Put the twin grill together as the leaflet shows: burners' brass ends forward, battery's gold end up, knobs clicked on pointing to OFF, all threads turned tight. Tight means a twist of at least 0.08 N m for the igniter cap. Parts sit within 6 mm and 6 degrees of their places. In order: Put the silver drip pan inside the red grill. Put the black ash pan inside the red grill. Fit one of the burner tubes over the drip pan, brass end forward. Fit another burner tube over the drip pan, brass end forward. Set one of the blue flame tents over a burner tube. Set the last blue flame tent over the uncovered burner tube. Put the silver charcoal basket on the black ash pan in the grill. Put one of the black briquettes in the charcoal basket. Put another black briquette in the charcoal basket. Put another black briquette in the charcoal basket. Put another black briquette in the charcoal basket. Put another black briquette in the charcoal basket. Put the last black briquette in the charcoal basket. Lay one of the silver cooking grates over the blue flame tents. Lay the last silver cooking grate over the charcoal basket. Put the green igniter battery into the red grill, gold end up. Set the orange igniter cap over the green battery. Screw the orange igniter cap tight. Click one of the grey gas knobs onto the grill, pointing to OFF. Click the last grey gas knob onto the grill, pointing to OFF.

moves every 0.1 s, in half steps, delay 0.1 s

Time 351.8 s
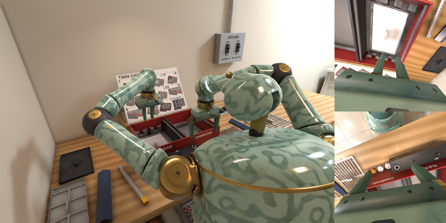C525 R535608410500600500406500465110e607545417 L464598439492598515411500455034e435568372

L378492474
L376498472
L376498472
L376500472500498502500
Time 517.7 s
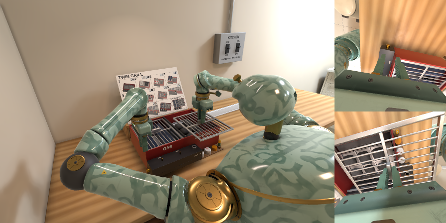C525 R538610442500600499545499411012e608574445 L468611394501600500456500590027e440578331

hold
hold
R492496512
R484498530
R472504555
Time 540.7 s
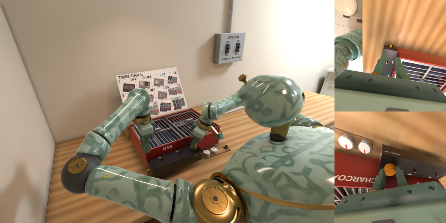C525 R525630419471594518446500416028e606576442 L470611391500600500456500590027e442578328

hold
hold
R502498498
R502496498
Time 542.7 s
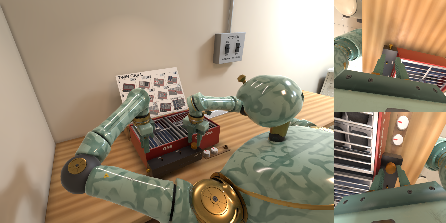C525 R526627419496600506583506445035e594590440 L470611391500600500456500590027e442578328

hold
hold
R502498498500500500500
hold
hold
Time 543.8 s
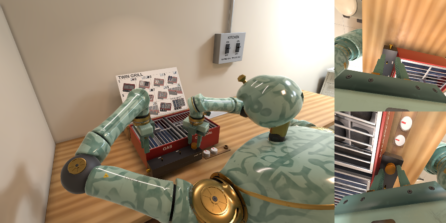C525 R526628419497600506583506444035e594591440 L470611391500600500456500590027e442578328

R500510498489500494489
R500504500491500496500
hold
hold
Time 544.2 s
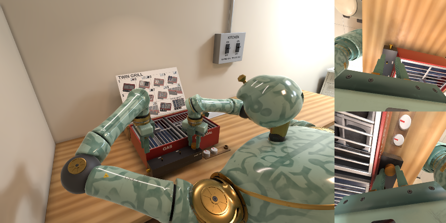C525 R526630419500600500583500444028e593592440 L470611391500600501456500590027e442578328

R500500500500508500495
R500502500500548500500
R500502500500590500500e506468501
R502502500500608500500
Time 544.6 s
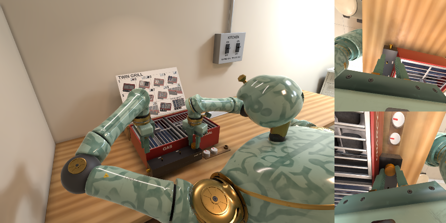C525 R526630419500600500549500413028e594588440 L470611391500600500456500590027e442578328

R502502500500610500500
R502502500500610500500e505456495
R502502498500610498500
R502502498500610498500
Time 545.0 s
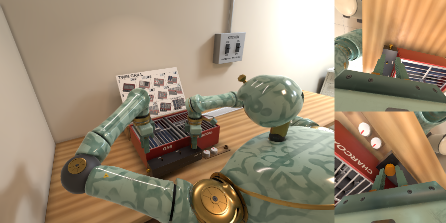C525 R526630419500600500477500403028e596578439 L470611391500600500456500590027e442578328

R502500498500610500500
R502500498500610500500e502458487
R501500496500610500500
R501500496500610500500
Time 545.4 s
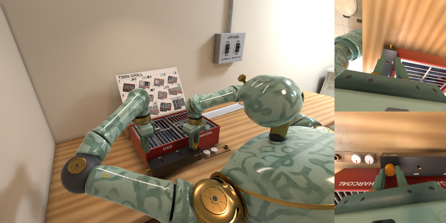C525 R526630419500600500412500453028e596567436 L470611391500600500456500590027e442578328

R499500496500602500500
R499500496500562500500
R499500496500522500500
hold
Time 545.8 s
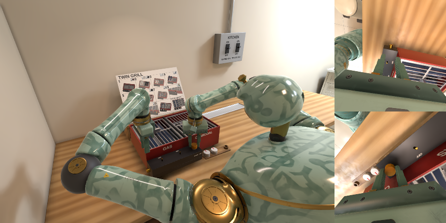C525 R526630419500600500400500502028e596561433 L470611391500600500456500590027e443578328

hold
R500498498500500500500
hold
hold
hold
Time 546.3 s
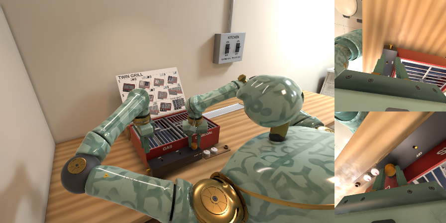C525 R526630419500600500400500503028e596561433 L470611391500600500456500590027e442578328

R500498498500500500500
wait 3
R500498498500500500511
hold
hold
R502500500
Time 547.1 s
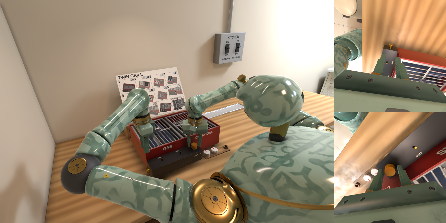C525 R526630419500600500400500503039e596561433 L470611391500600500456500590027e442578328

hold
R502492500500484500500
R499478496500464500496
R499478496498438500500
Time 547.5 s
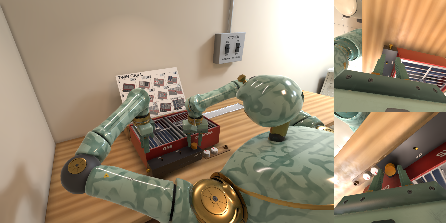C525 R526628419500600500401500490036e596561434 L470611391500600500456500590027e442578328

R500488498500412500500
R500496500500396500500
R500498500500392498500
R502500498500392500500
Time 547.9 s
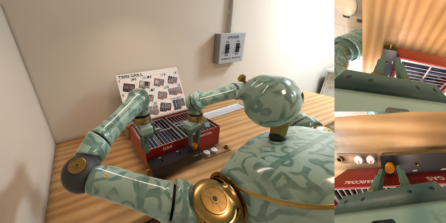C525 R526626419500600500434500425035e596569437 L470611391500600500456500590027e442578328

R502500498500390500500
R502500500502390500500e490552510
R500500498502390500500
R500500498500392500500
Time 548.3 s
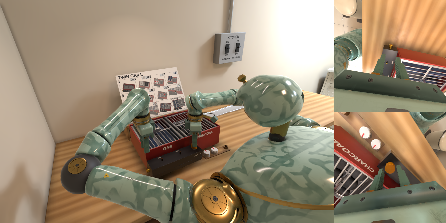C525 R526626419500600500523500403035e595580440 L470611391500600500456500590027e442578328

R502500498500392500500
R502500498500392500500e488546500
R500500500500392500500
R500500500502392500500
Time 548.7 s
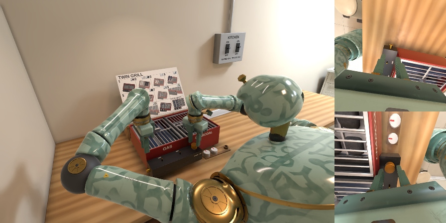C525 R526626419500600499582500443035e593590440 L470611391500600500456500590027e442578328

R502500498502392500500e493518497
R502500498500390500500e496502499
R500500500500390500500e500500500
R500500500500392500500e500498500
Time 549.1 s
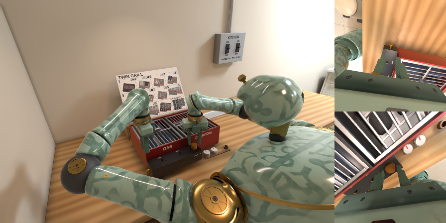C525 R526626419500600500597500524035e592593440 L470611391500600500456500590027e442578328

R502498498500392500500e500500500
R502498498500392500500e500500500
R500500500500392500500e500498500
R500500500500390500500e500500500
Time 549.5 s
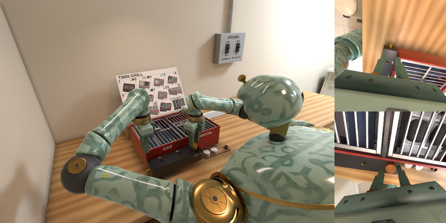C525 R526626419500600500547500588035e592592440 L470611391500600500456500590027e442578328

R502498500500390500500e500500500
R502498498502392502500e500502500
R502500500509392502500e502502502
R502502500509420502500
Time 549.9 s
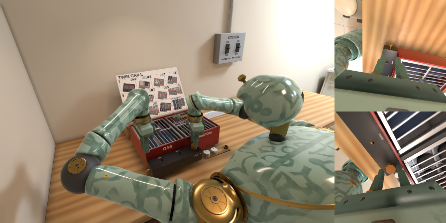C525 R526626419499600503466497594035e592593440 L470611391500600500456500590027e442578328

R500502500504464501500e500502500
R500500498
hold
hold
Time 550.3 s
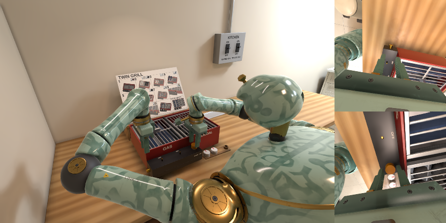C525 R526627419497600505451495587035e592593440 L470611391500600500456500590027e442578328

hold
R504500499
R504504499
R504510499
R502514500500500498500
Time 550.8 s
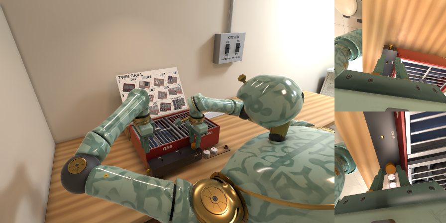C525 R526628419498600505452495587035e593594440 L470611391500600500456500590027e442578328

R500512500495500497500
R500508498491500496489
R502504498493500497500
hold
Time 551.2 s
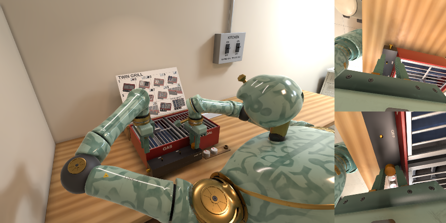C525 R526630419500600501451499587028e593595440 L470611391500600500456500590027e442578328

hold
R502502498498508500495
R502502498498548500500
R502502498500590500500
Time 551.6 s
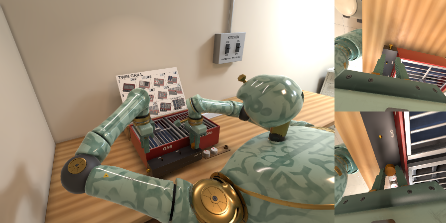C525 R526630419499600500475500597028e593594440 L470611391500600500456500590027e442578328

R502502498500610498500
R502502498500614498500
R502502498500614500500
R502502500500612500500e505462497
